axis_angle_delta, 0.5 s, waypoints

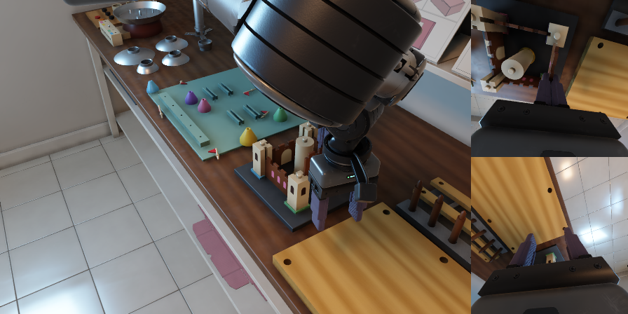R 300 -340 221, 0 0 -100, -99 -11 0, 57. L 380 -76 156, 0 0 -100, 37 -93 0, 5. Base. Camera 67 -816 748, 11 78 -61, 98 -17 -4

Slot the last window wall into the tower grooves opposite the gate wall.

right position: 0.0 0.0 0.0
left position: 0.0 0.0 -5.8; gripper: 0.0
base: 0.0 0.0 0.0
